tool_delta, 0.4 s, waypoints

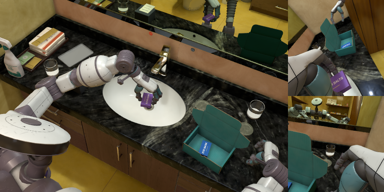R 526 1259 734, -25 89 38, 62 -16 77, 67, tips 21 14 153, 30 101 155, 6 102 154. L 39 1241 1036, -1 100 0, -98 -1 21, 48, tips 21 -24 153, 30 -92 154, 5 -92 155. Base. Camera 2242, 1 76 65, 100 -2 0

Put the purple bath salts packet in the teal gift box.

R501508507500500500499t500500500i500500500 L553386511500500500486t500492499i500504500m500505499 B500500500
